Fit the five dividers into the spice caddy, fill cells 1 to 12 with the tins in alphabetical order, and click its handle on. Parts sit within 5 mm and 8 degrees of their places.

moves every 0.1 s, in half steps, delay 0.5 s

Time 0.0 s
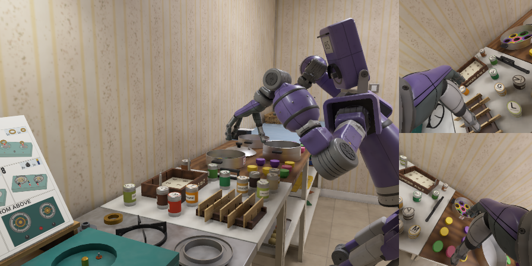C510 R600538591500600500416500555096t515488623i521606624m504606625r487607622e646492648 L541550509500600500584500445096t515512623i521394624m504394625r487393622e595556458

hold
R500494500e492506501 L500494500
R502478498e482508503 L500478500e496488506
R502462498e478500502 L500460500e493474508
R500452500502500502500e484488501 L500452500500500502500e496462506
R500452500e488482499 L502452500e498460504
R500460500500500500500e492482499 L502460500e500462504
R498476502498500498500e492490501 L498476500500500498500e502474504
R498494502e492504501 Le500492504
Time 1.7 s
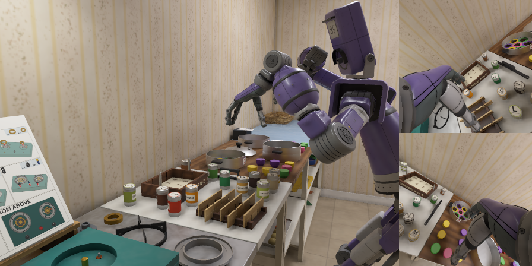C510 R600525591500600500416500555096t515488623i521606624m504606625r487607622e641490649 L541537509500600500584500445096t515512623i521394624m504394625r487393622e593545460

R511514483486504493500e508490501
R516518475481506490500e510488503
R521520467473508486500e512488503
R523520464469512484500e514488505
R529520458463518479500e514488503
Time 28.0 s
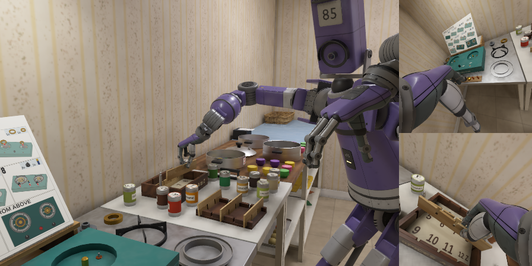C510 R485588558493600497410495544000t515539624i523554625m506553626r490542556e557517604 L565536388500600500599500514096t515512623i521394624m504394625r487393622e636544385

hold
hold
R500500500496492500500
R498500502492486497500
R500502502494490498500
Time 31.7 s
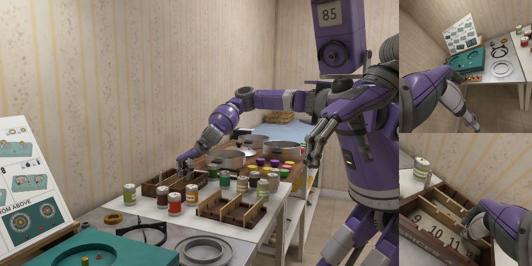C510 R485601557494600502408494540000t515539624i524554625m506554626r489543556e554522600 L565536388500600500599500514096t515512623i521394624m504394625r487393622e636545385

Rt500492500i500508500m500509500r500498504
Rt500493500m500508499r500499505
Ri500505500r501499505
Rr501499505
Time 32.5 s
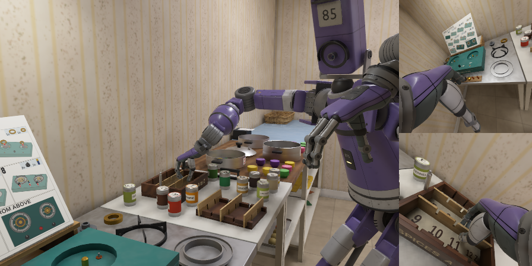C510 R485601557494600502408494540019t514530624i524564625m507564625r489542561e554523600 L565536388500600500599500514096t515512623i521394624m504394625r487393622e636545385

R502484498
R506464494
R524458478500502498500
R548466456500504498500
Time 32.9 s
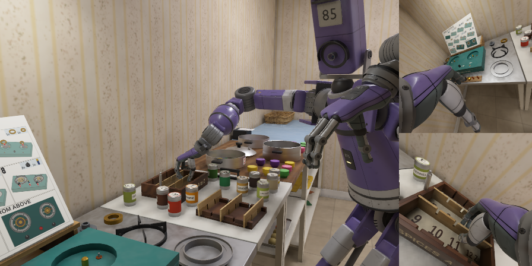C510 R485601557494600502408494540020t515529624i524564625m506565625r490540566e554523600 L565536388500600500599500514096t515512623i521394624m504394625r487393622e636545385

R561478434500506498500e486482477
R562484427498506498500e479484464
R558490418498506496500e472490450
R553494416500506496500
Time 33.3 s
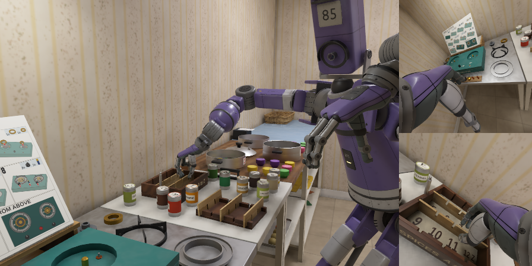C510 R488595555495600502409494540020t515529624i524564625m506565625r490540566e555520601 L565536388500600500599500514096t515512623i521394624m504394625r487393622e636545385

R545498409500506496500
R535500406498506496500
R527502404498506496500e469508409
R517508405498506498500e475506410
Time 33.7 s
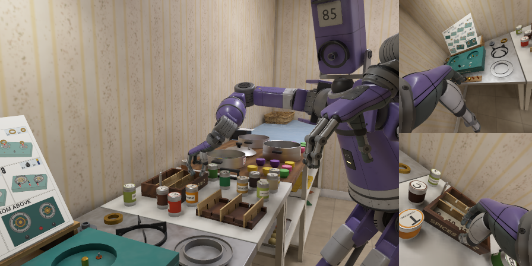C510 R501591540496600501410496544020t515529624i524564625m506565625r490540566e550517594 L565536388500600500599500514096t515512623i521394624m504394625r487393622e636544385

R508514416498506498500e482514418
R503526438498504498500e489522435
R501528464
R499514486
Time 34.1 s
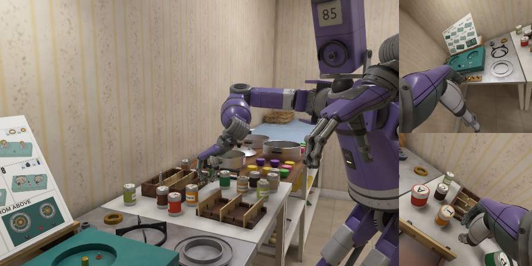C510 R509591519499600501413498548020t515529624i524564625m506565625r490540566e543519577 L565536388500600500599500514096t515512623i521394624m504394625r487393622e636545385

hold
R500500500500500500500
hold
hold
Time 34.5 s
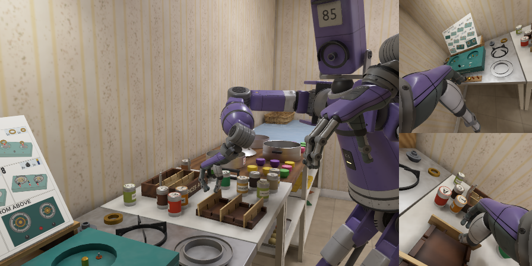C510 R510596505500600500414500551020t515529624i524564625m506565625r490540566e540522563 L565537388500600500599500514096t515512623i521394624m504394625r487393622e636545385

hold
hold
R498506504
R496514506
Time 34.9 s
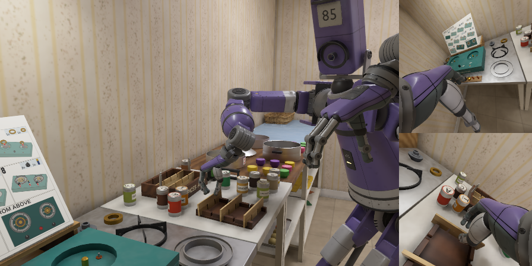C510 R510596505500600500414500551020t515529624i524564625m506565625r490540566e540523562 L565536388500600500599500514096t515512623i521394624m504394625r487393622e636545385

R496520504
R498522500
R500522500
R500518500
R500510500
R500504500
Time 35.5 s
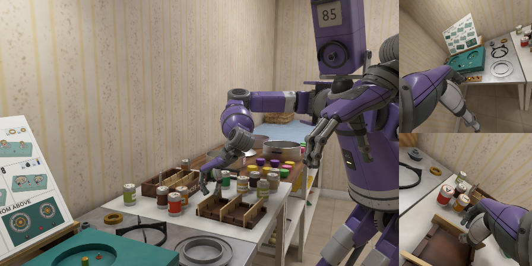C510 R510598506500600500414500551020t515529624i524564625m506565625r490540566e540524563 L565536388500600500599500514096t515512623i521394624m504394625r487393622e636545385

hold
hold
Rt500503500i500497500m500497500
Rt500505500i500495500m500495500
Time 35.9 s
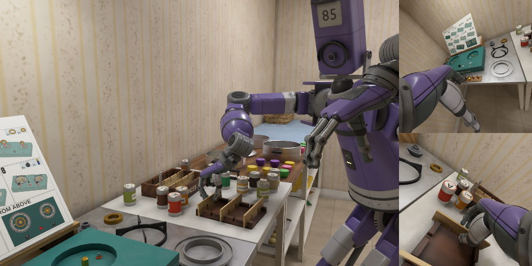C510 R509602506500600500414500551020t515529624i524564625m506565625r490540566e540527562 L565536388500600500599500514096t515512623i521394624m504394625r487393622e636545385

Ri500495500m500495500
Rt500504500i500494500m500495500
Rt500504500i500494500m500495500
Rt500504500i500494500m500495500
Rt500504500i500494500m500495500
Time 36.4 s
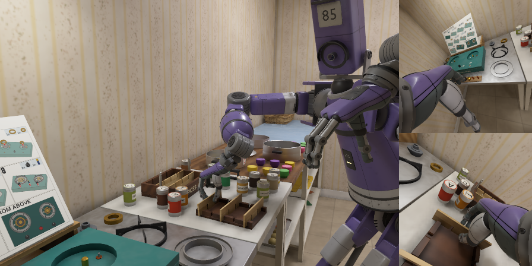C510 R510602506500600500414500551018t515531624i524563626m506563625r490540566e540527562 L565536388500600500599500514096t515512623i521394624m504394625r487393622e636545385

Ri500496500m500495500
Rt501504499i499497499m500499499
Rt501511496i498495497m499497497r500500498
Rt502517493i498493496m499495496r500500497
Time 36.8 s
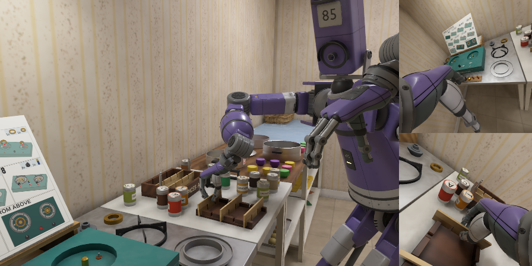C510 R510602506500600500414500551005t515536624i524556626m506557625r490540566e540527562 L565536388500600500599500514096t515512623i521394624m504394625r487393622e636545385

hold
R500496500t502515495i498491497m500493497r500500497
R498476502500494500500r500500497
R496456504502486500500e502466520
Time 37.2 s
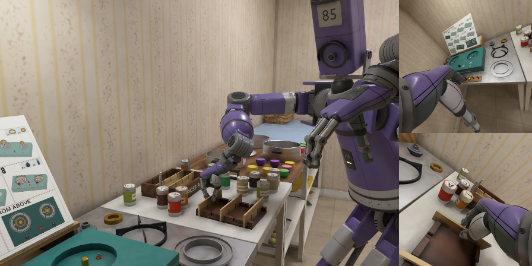C510 R510602506500600500414500551002t515536625i524553626m507554625r490540566e540527562 L565536388500600500599500514096t515512623i521394624m504394625r487393622e636545385

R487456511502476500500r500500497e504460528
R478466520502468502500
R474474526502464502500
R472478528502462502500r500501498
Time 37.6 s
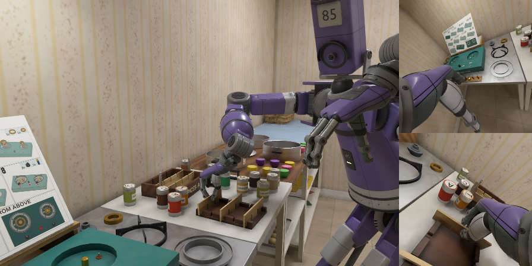C510 R510601506500600500414500551000t515538624i524553626m506554625r490541562e540525563 L565536388500600500599500514096t515512623i521394624m504394625r487393622e636545385

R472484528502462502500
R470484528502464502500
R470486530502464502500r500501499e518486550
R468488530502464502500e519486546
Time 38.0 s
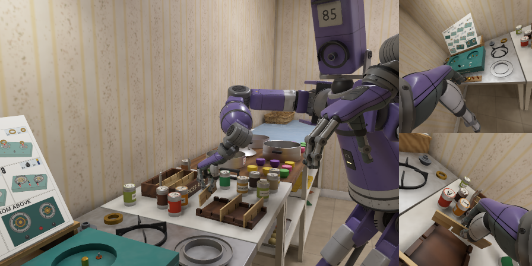C510 R506593509499600502405498533000t515538624i524553626m507554625r490541559e542518572 L565536388500600500599500514096t515512623i521394624m504394625r487393622e636545385

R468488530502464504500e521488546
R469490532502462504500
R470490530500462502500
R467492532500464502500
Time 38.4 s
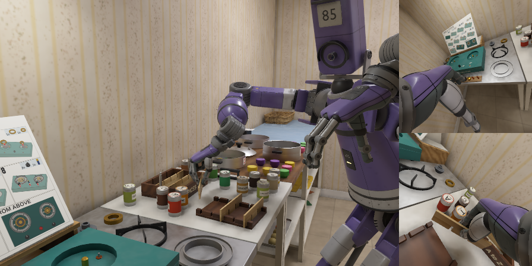C510 R499589515497600503400497504000t515538624i524553626m507554625r490542557e545516583 L565536388500600500599500514096t515512623i521394624m504394625r487393622e636545385

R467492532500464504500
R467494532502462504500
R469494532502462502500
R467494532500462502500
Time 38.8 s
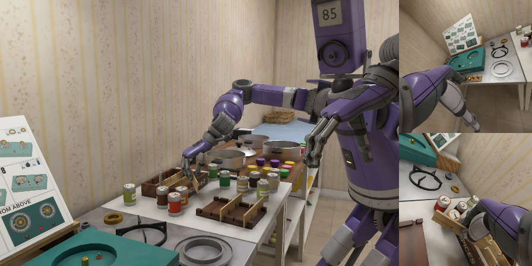C510 R492587522494600503403494476000t515538624i524553626m507554625r490542557e550514592 L565536388500600500599500514096t515512623i521394624m504394625r487393622e636545385

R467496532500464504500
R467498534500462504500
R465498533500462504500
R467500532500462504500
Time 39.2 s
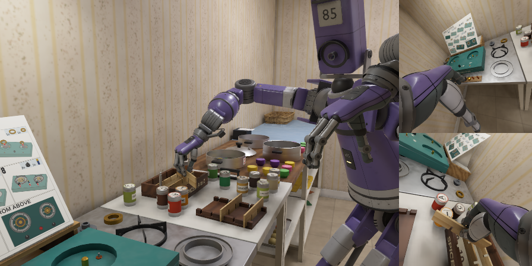C510 R485585529491600501414493450000t515538624i524553626m507554625r490542557e553513598 L565536388500600500599500514096t515512623i521394624m504394625r487393622e636545385

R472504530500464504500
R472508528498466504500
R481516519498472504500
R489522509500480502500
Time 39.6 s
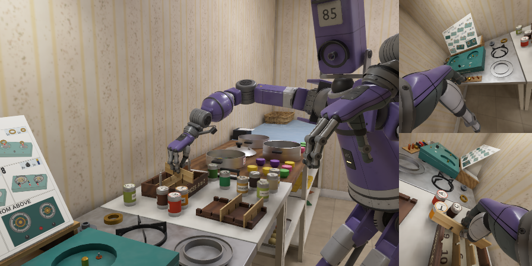C510 R478584536489599498431491428000t515538624i524553626m507554625r490542557e554518600 L565536388500600500599500514096t515512623i521394624m504394625r487393622e636545385

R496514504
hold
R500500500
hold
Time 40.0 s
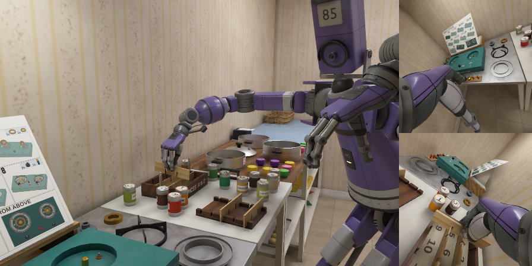C510 R471585542488599493452488413000t515538624i524553626m507554625r490542557e552528597 L565536388500600500599500514096t515512623i521394624m504394625r487393622e636545385

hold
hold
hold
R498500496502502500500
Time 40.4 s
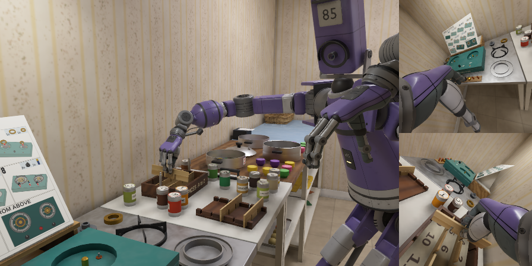C510 R471588543488599493457488410000t515538624i524553626m507554625r490542557e551530596 L565536388500600500599500514096t515512623i521394624m504394625r487393622e636544385

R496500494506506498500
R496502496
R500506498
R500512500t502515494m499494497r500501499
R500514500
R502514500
